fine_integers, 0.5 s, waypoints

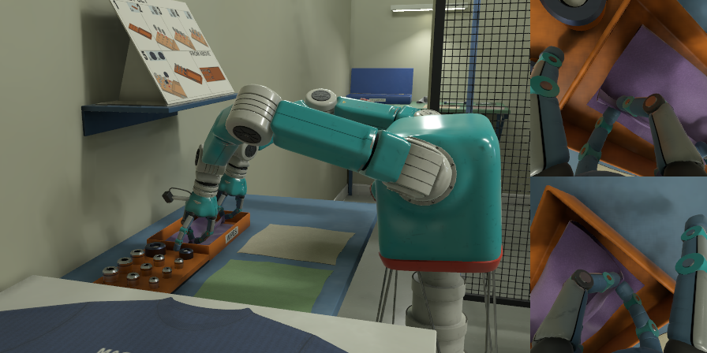R 592 -67 35, 26 0 -97, -96 12 -26, 0, tips 0 -7 121, 85 0 117, 0 4 119, -76 0 122. L 587 141 34, 25 0 -97, 96 -14 25, 0, tips 0 7 121, 76 0 121, 0 -6 121, -76 0 122. Base. Camera -11 1328 488, 32 -92 -22, -95 -32 -1
59170,-6656,3482,-19414,21958,-2578,0,0,-718,12053,8510,0,11743,0,431,11856,-7588,0,12167,58728,14127,3389,22312,19433,2831,0,0,668,12072,7558,0,12139,0,-647,12058,-7595,0,12155,0,0,0

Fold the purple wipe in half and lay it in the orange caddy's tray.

59170,-6650,3493,-19415,21959,-2575,2491,0,-1899,12292,9606,0,10862,0,1990,12284,-9616,0,10796,58734,14123,3398,22310,19433,2831,2475,0,1894,12360,9631,0,10810,0,-1973,12320,-9496,0,10946,0,-2,5
